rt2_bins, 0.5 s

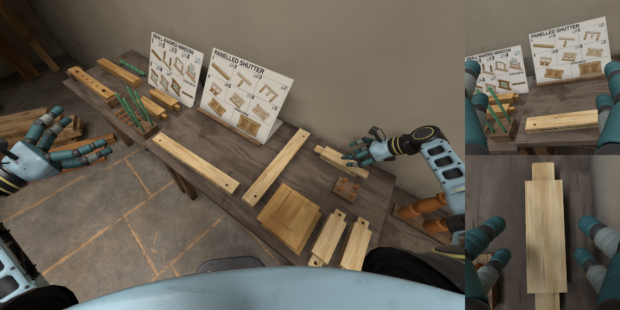R 481 -524 85, 40 39 -83, 70 -72 -1, 67, tips 19 -42 131, 19 41 131, -19 42 131, -19 -42 131. L 437 315 361, 80 -60 -7, -60 -76 -25, 112, tips 19 66 131, 19 -66 131, -19 -66 131, -19 66 131. Base. Camera 124 -8 677, 56 -5 -83, -10 -100 0

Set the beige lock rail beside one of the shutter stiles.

0 129 128 128 128 128 130 100 128 128 128 128 128 128 128 128 128 128 128 128 128 128 128 128 128 128 0 128 128 128 128 128 128 128 128 128 128 128 128 128 128 128
